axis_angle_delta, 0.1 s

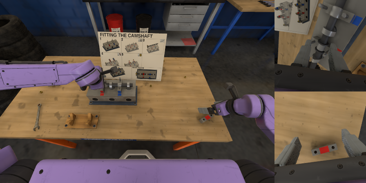R 372 -379 89, 42 13 -90, 33 -94 2, 94. L 482 176 170, 53 1 -85, -84 -15 -53, 41. Base. Head 0 56. Camera 120 0 610, 56 0 -83, 0 -100 0

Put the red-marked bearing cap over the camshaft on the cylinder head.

right position: -2.4 -1.1 -3.3; rotation: -0.08 0.52 0.85 6.7
left position: -0.1 2.1 5.0; rotation: -0.54 -0.08 0.84 20.9; gripper: 4.3
base: 0.0 0.0 0.0
